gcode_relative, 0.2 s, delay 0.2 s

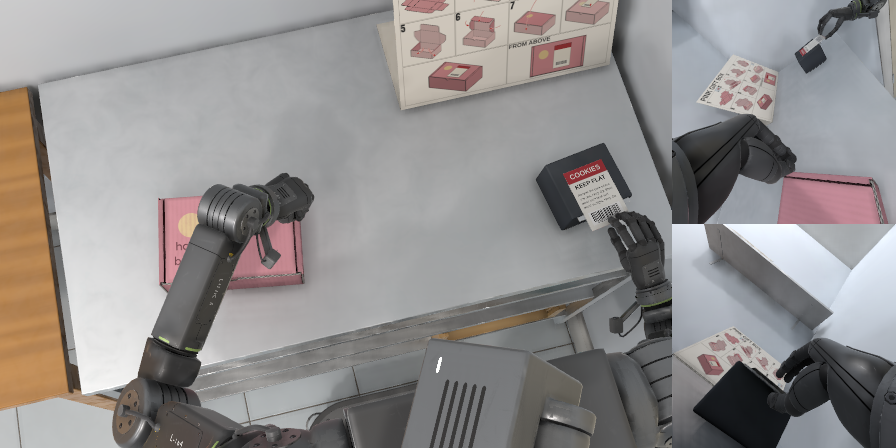R 356 -406 77, 92 14 -37, 37 6 93, 22, tips 13 22 105, 18 56 106, 4 58 105, -10 58 102, -23 59 92. L 472 129 174, 0 0 -100, -45 89 0, 0, tips 12 -34 104, 18 -41 105, 4 -42 105, -11 -42 102, -23 -44 92. Base. Camera 79 155 1402, 28 -7 -96, -23 -97 0

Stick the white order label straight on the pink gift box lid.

T1 G91 G1 X0.9 Y-0.1 Z0.1 A0.0 B0.0 C0.0 S20.4
T1 M100 (thumb) 0.1 -1.9 0.4
T1 M100 (index) 0.0 1.5 -0.1
T1 M100 (middle) 0.0 -1.9 0.0
